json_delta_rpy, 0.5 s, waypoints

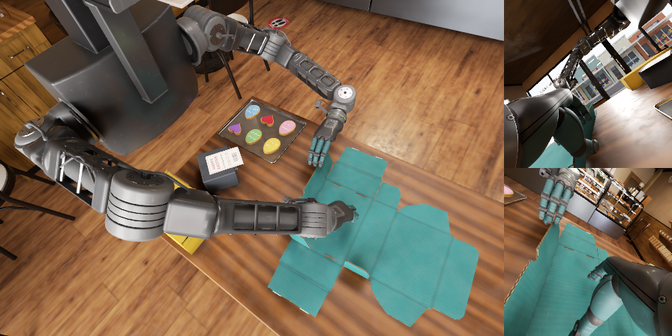R 575 90 36, -1 -4 -100, 27 96 -4, 96, tips 15 -12 123, 21 101 126, 4 106 125, -13 107 122. L 423 245 58, 12 -64 -76, -14 75 -65, 39, tips 15 -20 124, 21 -74 125, 4 -74 125, -12 -75 122. Base. Camera 698 -239 839, -45 36 -82, 77 63 -14

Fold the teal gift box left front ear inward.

{"right": {"position": {"x": 1.2, "y": 0.8, "z": 0.2}, "thumb": {"thumb_x": 0.1, "thumb_y": -0.3, "thumb_z": 0.7}, "index": {"index_x": 0.2, "index_y": 4.2, "index_z": -1.8}, "middle": {"middle_x": 0.1, "middle_y": -0.5, "middle_z": 0.1}, "ring": {"ring_x": 0.1, "ring_y": -0.8, "ring_z": -0.6}}, "left": {"position": {"x": 0.1, "y": 0.7, "z": -1.5}, "rotation": {"roll": 0.2, "pitch": 0.0, "yaw": -0.1}, "thumb": {"thumb_x": 0.1, "thumb_y": 0.3, "thumb_z": 0.0}, "index": {"index_x": 0.0, "index_y": -0.2, "index_z": 0.0}, "ring": {"ring_x": 0.0, "ring_y": 0.2, "ring_z": 0.0}}}
